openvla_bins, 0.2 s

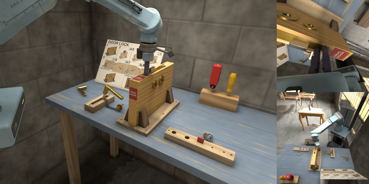R 33 -82 771, -5 90 43, 7 43 -90, 7. Base. Camera 486, 5 -91 -42

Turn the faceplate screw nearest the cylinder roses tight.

128 128 128 127 133 131 0 128 128 128
